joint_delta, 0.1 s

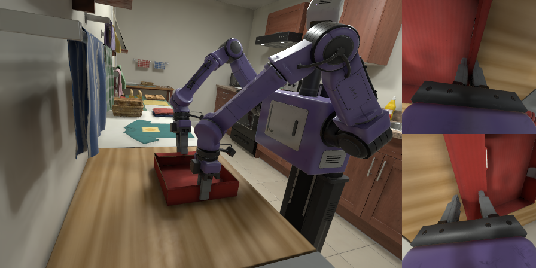R joints 147 14 15 108 11 -47 16, 479 -143 68, -2 31 -95, -4 95 31, 44. L joints 141 1 25 106 -13 -48 54, 468 103 25, 0 1 -100, -4 100 1, 13. Torso joints 647. Base. Camera 690 623 393, -33 -90 -30, -94 31 11

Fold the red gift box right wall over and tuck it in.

R499462503499496509520500 L497499501497502496500493 B500500500
